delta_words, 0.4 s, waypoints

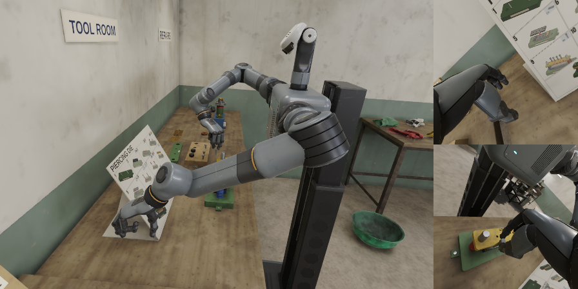R 24 460 1095, 5 100 -6, 67 -8 -74, 2, tips 16 33 123, 24 57 124, 6 45 64, -14 43 56. L -194 520 577, 0 100 0, 100 0 -6, 65, tips 17 -6 123, 27 -87 125, 6 -87 125, -13 -40 66. Base. Camera 633, 2 38 92, 100 -6 0

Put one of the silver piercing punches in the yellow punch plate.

R right 30 down 9 near 38 tipaway 0 close 2t503510497i499490496m500500500r500501500 L right 0t500500500i500500500m500499499r500500500 B500500500
